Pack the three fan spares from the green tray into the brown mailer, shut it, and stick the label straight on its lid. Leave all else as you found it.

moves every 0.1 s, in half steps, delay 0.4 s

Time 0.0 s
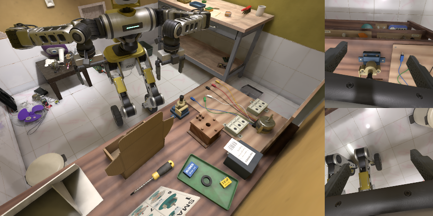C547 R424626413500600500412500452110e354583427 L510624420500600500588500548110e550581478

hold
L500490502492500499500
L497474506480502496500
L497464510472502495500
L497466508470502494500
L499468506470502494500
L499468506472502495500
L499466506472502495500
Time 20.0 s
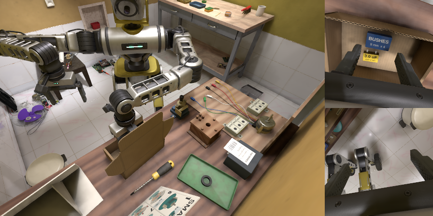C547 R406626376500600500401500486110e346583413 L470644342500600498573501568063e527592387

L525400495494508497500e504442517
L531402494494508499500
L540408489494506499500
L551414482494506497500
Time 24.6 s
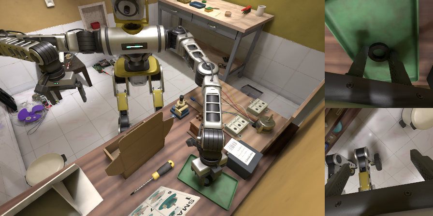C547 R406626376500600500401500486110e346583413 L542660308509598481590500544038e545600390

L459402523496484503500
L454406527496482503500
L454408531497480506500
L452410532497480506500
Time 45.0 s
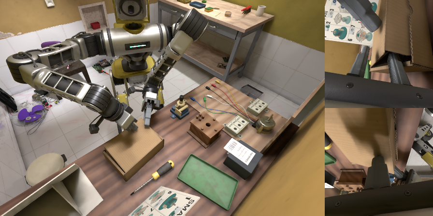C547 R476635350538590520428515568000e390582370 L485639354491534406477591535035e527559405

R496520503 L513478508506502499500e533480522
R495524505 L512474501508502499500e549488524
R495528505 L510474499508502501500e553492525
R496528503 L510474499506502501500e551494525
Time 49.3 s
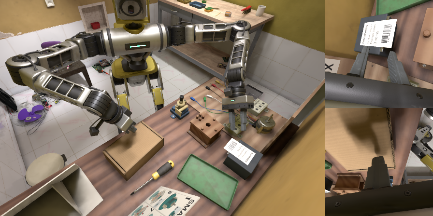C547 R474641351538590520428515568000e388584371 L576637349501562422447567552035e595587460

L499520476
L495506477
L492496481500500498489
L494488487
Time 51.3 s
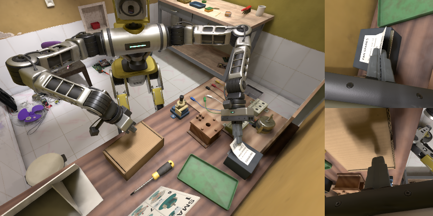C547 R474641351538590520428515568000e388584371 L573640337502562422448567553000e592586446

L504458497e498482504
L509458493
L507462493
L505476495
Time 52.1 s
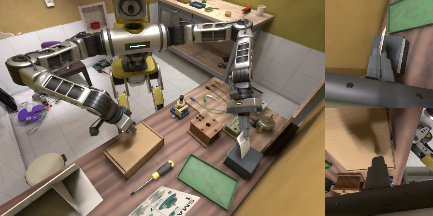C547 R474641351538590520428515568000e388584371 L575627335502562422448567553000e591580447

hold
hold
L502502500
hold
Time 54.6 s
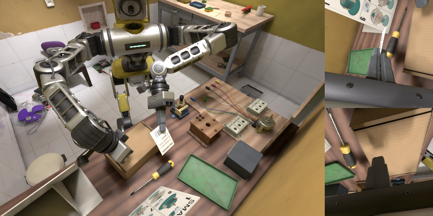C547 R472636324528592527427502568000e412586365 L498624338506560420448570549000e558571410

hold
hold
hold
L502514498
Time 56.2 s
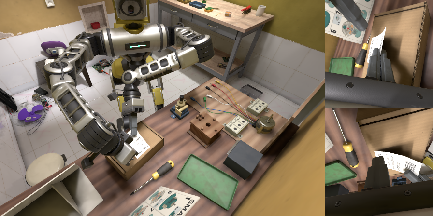C547 R476636324526592528426500568000e417586365 L474637342507559420448571548000e537578399

R502530518 L498514500
R499528508
R500522502
hold
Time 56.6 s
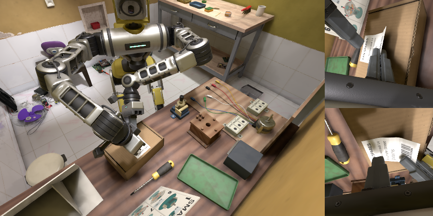C547 R480638333526592528426500568000e412586365 L473641343507559420448571548000e535581398

R498508500
hold
hold
L500500500
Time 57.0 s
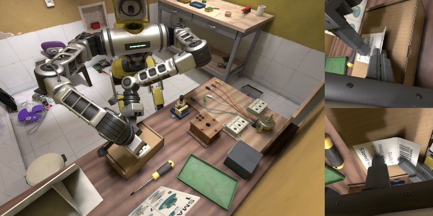C547 R481644336526592528427500568000e410588365 L473643343507559420448571548000e535582398

L500498500500500500518
L504494497
R500508500500500500500 L507488495500500500519
Re502496500 L491492507e492488501
L477494519
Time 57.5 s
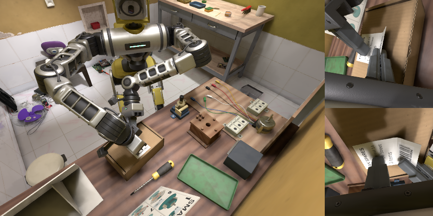C547 R481644336527592528427500568000e410588365 L473643343507559420448571548000e535582398

L473492523
R500506500 L475488523500500500505
R500498500 L477484521
R498490500500500500521 L479482520
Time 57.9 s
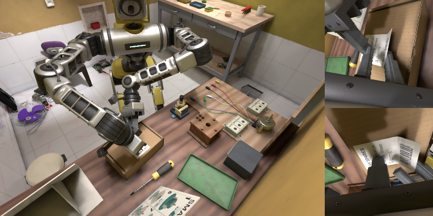C547 R481645336527592529427500568000e410588365 L474641343507559420448571548021e535580398

R495486505 L480484518
R491488511498500498539 L486488512
R487496510 L491490507
R487500510498500498521 L493492505
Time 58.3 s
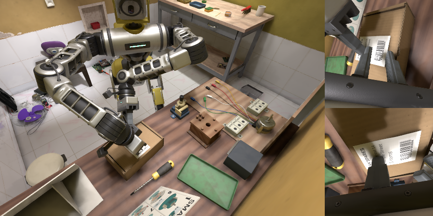C547 R481645336527592529427500568000e410587365 L468639348507559420448571548026e531579398

R486502512 L495492505
R488504513498500498500 L495492505
R491508507 L496494503
R496512501 L496494501
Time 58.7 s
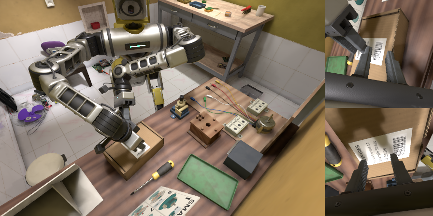C547 R479642338527592528427501568042e406586366 L464636351507559420448571548026e528578398

R500516498 L498494500
R502514500 L500494502
R500510500
hold
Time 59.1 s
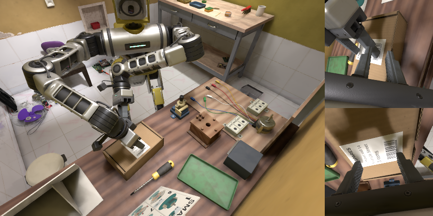C547 R476643340529592527427503568063e401586367 L463634352507559420448571548026e527577398

hold
R500490500 L500484498
R498468500500500500506 L502468502500500500519
R495448493 L506460519
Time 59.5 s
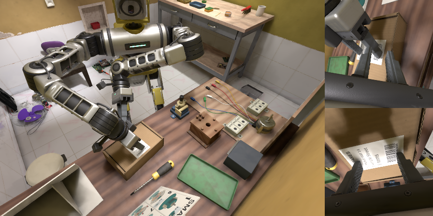C547 R476645340529592527427503568063e402587366 L463633353507559420448571548026e527576398

R490444487500500500505 L512462536500500500519
R488446486 L513464542
R488444486500500500506 L515464542500500500518
R486444484e505472505 L515462542
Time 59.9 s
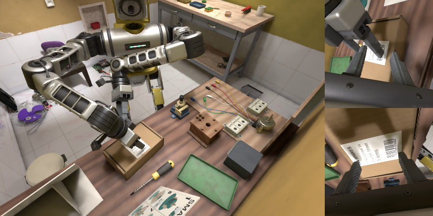C547 R476640340529592527427503568069e401586367 L463628353507559420448571548045e528574399

R488450486 L513466540
R493470493 L507480523
L501494506
R500500498
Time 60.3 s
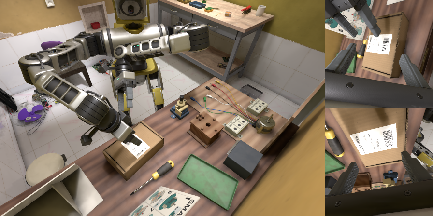C547 R473628337529592527427503568080e401581367 L466620363506559419448571548080e532569401

hold
hold
hold
hold
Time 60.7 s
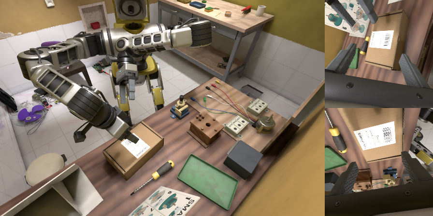C547 R472622335529592527427503568080e402577368 L468616367506559420448571548080e534566403

hold
hold
hold
hold
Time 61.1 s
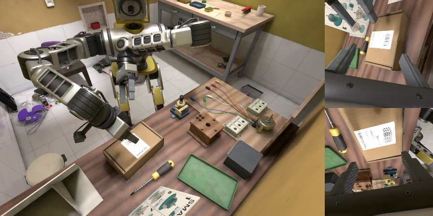C547 R472622335529592527427503568080e402577368 L468616367507559420448571548080e533566403

hold
hold
hold
hold
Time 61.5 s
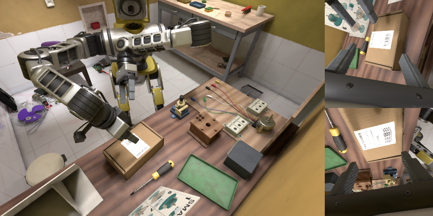C547 R472622335529592527427503568080e402577368 L468616367507559419448571548080e533566403

done
